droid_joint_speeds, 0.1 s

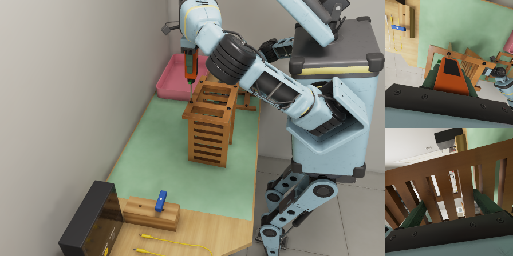R joints 63 46 -87 94 -5 44 -33, 397 -56 170, -4 100 -1, 1 -1 -100, 102. L joints 139 23 -105 85 -57 94 -116, 460 110 471, 0 2 -100, 10 -100 -2, 42. Torso joints 498. Base. Camera 163 1034 992, 23 -73 -64, -95 -30 0

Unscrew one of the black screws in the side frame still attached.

[0.00, 0.00, 0.00, 0.00, 0.00, 0.00, 0.00, 0.40, 0.00, 0.00, 0.00, 0.00, 0.00, 0.00, 0.00, 0.71, 0.000, 0.000, 0.000, 0.00]
